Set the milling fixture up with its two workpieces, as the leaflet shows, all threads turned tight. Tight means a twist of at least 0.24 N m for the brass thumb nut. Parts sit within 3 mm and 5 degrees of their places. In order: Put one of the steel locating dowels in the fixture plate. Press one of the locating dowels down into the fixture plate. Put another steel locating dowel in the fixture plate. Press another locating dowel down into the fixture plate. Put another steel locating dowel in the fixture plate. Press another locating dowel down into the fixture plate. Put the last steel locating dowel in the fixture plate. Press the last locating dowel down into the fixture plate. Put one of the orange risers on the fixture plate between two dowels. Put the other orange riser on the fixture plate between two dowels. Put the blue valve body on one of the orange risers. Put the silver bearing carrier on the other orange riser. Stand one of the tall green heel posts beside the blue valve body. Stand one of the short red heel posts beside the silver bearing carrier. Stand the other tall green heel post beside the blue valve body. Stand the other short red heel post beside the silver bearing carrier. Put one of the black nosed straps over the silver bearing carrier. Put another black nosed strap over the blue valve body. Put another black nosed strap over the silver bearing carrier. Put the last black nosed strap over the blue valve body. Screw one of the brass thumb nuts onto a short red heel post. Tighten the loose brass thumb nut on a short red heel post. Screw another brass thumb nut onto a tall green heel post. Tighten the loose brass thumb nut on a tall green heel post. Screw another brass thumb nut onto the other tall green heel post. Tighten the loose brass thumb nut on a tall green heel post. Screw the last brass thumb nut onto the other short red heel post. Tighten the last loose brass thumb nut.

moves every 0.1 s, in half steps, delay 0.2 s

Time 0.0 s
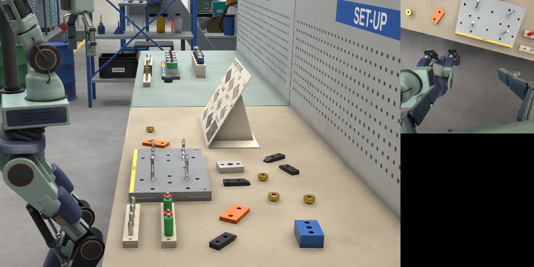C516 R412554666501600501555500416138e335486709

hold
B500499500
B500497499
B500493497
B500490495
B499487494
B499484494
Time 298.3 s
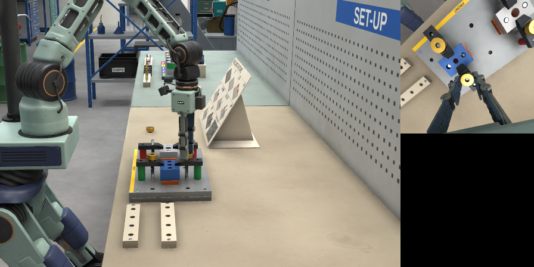C516 R493619629501600500535500594031e431498667

R498500501500488500510
R499500503500472500500
R500502500500448500500
R501500497500426500500
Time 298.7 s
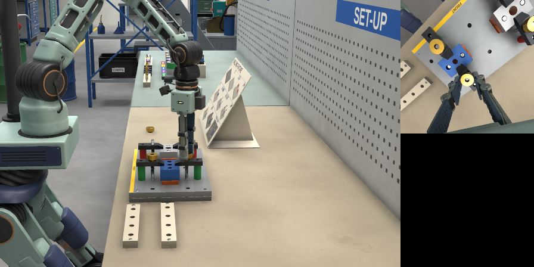C516 R493619630501600500534500594033e431498667

R499500498500406500500
R498500501500396500500
R500500500500390500500
R500500500500390500500
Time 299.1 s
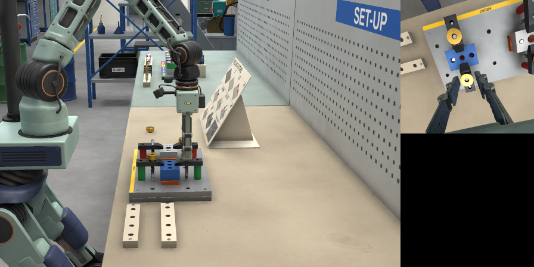C516 R493619630501600500482500598041e431495661

R500500500500390500500
R500500500500388500500
R500498500500390500500
R500500500500392500500
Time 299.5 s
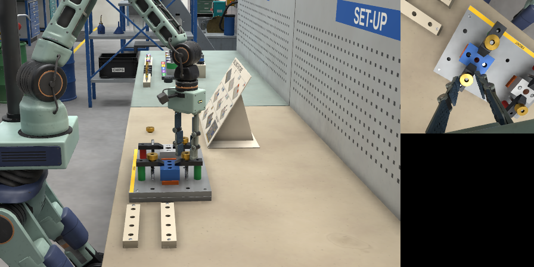C516 R493619630500600500415500552041e430491651

R500500500500390500500
R499500498500392500500
R500500500500392500500
R500500500500388500500
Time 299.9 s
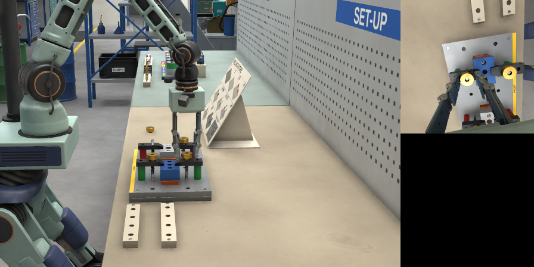C516 R493619630501600500404501471041e430489644

R502500499500390500500
R500500500500392500500
R500500500500392500500
R500500500500390500500
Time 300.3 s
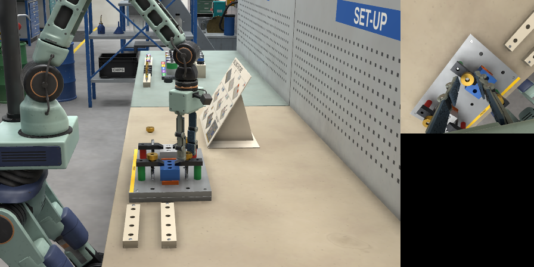C516 R493619629501600500457500410041e430488638

R500500500500390500500
R500500500498392501500
R500500500498388501500e500498487
R500500500500390500500
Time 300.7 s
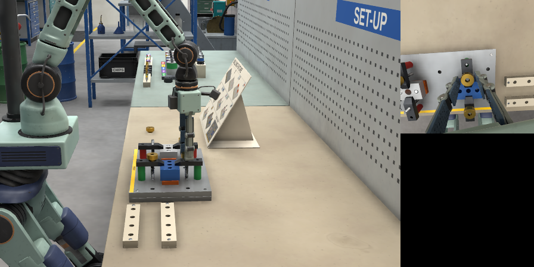C516 R493619630501600500537500407041e430487633

R500500500500388500500
R499500498500388500500
R500500500500390500500
R500500500500388500500
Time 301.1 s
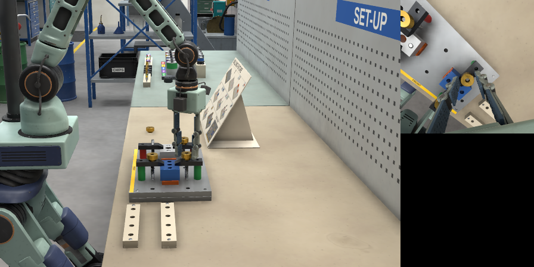C516 R493619630501600500594499466041e430487629

R500500500500390500500
R500500500498392501500
R500500500498390501500
R500500500500400500500
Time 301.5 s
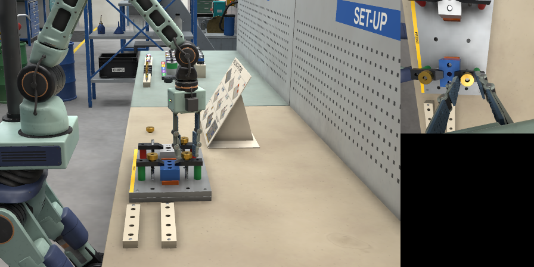C516 R493619629501600500589499547041e430487624

R499500498500438500500
R498500501500478500500
hold
R500500500
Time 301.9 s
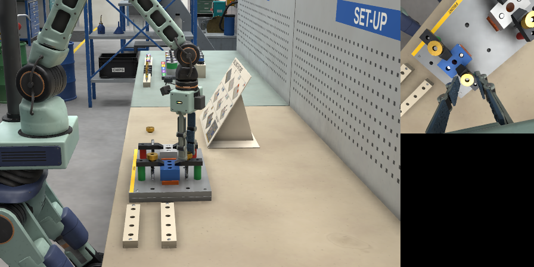C516 R493619629501600500539500592041e430487620

R502500499500502500485
R500500500500512500500
R500500500500526500500
R500500500500550500500
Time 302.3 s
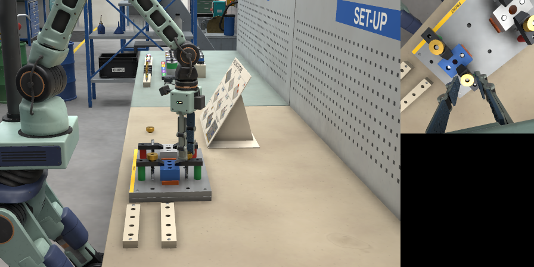C516 R493619629501600500537500593041e430487620

R500500500502574499500
R500500500502592499500
R500500500500606500494e500498527
R500500500500608500500
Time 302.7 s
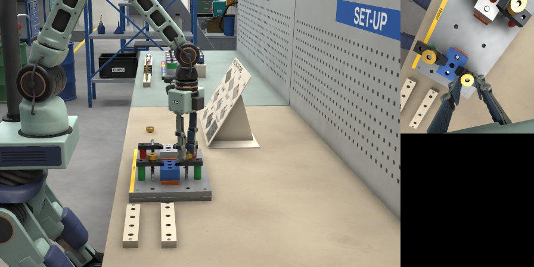C516 R493619629501600500568500574031e430487622

R500500500500610500500
R500500500500610500500
R500500500500610500500
R500500500500610500500
